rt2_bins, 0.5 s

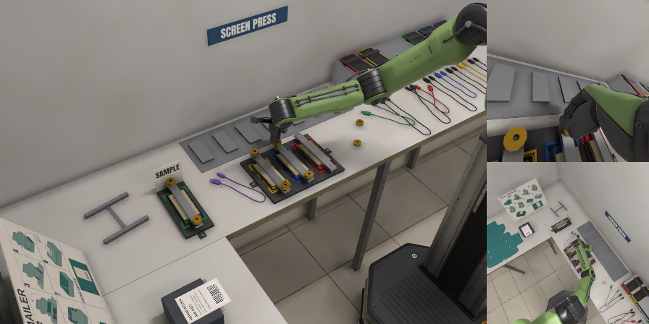R 406 -535 51, 2 2 -100, -60 -80 -3, 0, tips 27 50 117, 22 55 123, 6 61 125, -10 43 56. Base. Camera 1116 438 1128, -37 -61 -70, -85 52 -1

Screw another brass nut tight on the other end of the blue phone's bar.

0 128 128 128 126 130 62 255 124 114 136 130 139 132 128 139 134 128 128 131 128 128 128
